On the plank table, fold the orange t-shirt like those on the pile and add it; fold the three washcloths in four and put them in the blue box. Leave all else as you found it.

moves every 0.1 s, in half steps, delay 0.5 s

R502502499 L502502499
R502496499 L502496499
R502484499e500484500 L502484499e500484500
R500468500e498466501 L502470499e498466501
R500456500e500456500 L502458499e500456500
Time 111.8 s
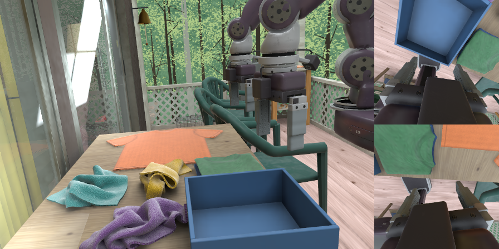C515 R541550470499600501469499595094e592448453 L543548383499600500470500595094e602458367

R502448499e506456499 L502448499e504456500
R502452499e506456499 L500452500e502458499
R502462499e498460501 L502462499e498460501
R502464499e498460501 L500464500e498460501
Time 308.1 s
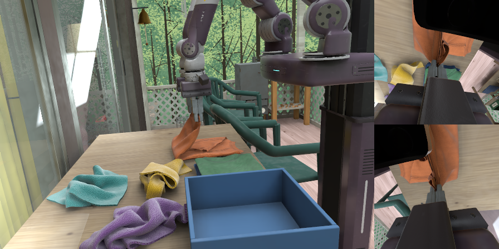C515 R504561515500600500401500487005e536444529 L509560483500600499599500511005e541444474

hold
hold
hold
hold
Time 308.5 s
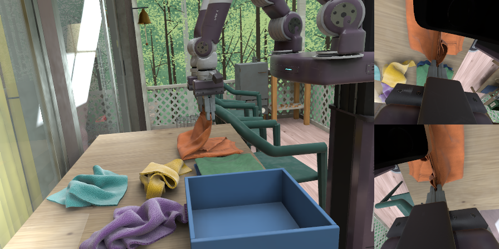C515 R511561516500600500401500487005e543443530 L516560484500600499599500511005e549444475

R510510501499500503500 L510510501502500503500
R519518505497502507500 L518516503503500505500
R522520505497502507500 L522518505502502508500
R523520507497502507500 L522518505502502508500
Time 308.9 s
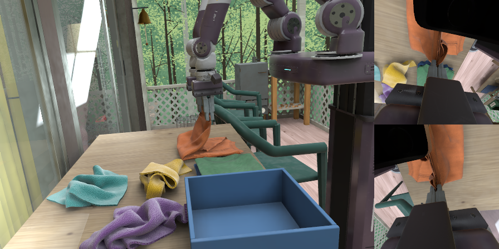C515 R511561516500600500401500487005e543444530 L515560484501600499599499511005e549444475

R524520504497500507500 L523520502501502506500
R524520504497500507500 L521520504501500506500
R522522505497502507500 L522520505502500508500
R522520505497502507500 L522520505502502508500
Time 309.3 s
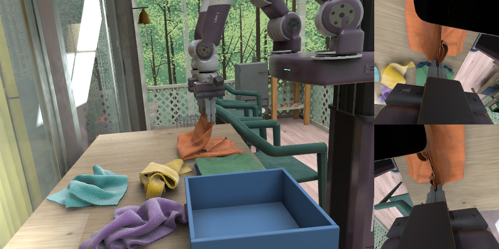C515 R512563516498600499401498487005e544444529 L517562484499600500599501511005e549444475

R524520504497502507500 L521520504502502508500
R521520504497502507500 L521520504502500508500
R521526504497500507500 L521522504504500507500
R521528504496500509500 L523526502502500508500
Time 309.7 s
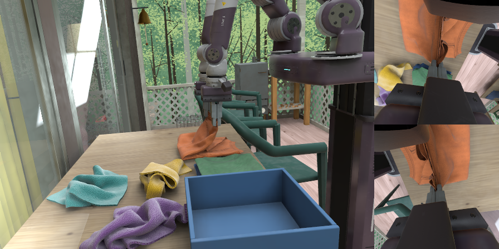C515 R517567517493600497401493488005e544445529 L521566485494600502599506510005e550445477

R521528504496500509500 L521528504502500508500
R519528505495500508500 L520528502502500508500
R519530505497500507500 L520528502504500507500
R521530504497500507500 L520528502504500507500
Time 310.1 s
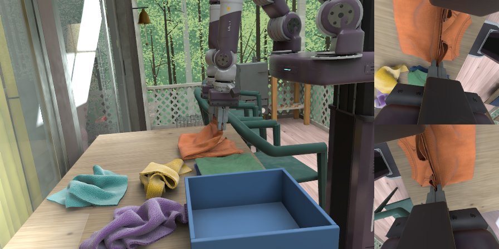C515 R521571518488599495401488490005e544447528 L525571486488599504599512509005e550447478

R518526503498500508500 L518526503504500507500
R514522503497500507500 L515524502503500505500
R513524502497500507500 L513522502501500506500
R510522501497500507500 L511520503501502506500
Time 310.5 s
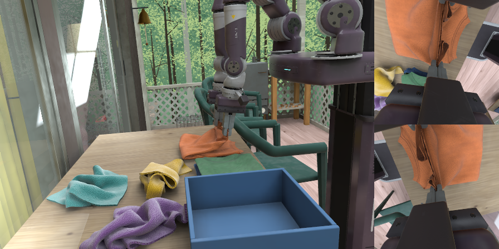C515 R525577519482598492402482490005e544452527 L530576487482598506598517510005e550452480

R508514502 L510514501502500503500
hold
hold
hold
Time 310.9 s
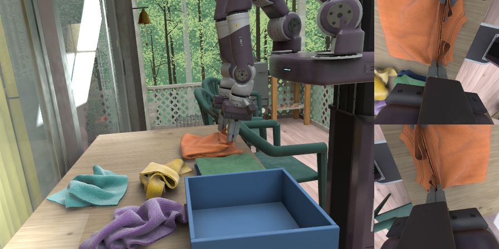C515 R529583519478597490403477491005e543458526 L533582487478597509597521510005e549457481

hold
hold
L498502501
hold
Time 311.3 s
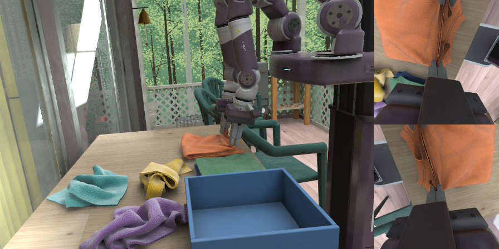C515 R530586520475596489404474491005e542461525 L535585488476596510597523510005e548460482

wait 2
R502500499501500497507 L502500499498500497507
R502500499503500493519 L502500499498502492518
R500500500504500491500 L502500499496502490500
R500500500504500491511 L502500499496500490512
R503500501505500490500 L500500500496500490500
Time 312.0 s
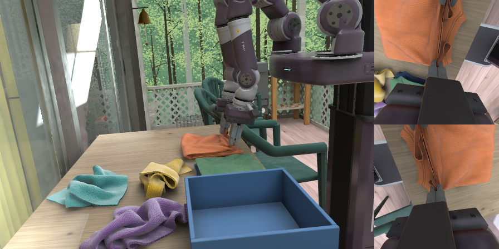C515 R530586520475596489404474491005e542461525 L534585488476596510597523510005e548460482

R504502500505500490500 L503502501496500490500
R509506499504498488500 L509506499495500489500
R514510501506500487500 L514510501494500487500
R515512502508500486500 L517512501493500485500
